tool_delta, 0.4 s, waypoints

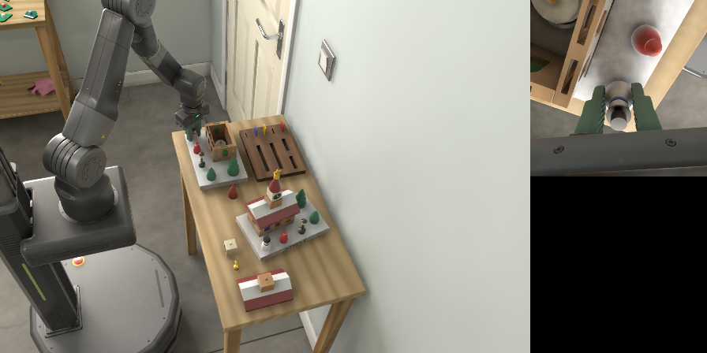R -154 1230 1185, 0 100 -1, -69 -1 -73, 26. Base. Camera 1273, 6 77 64, 100 -7 0

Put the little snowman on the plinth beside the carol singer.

R499500507500500500492 B500500500
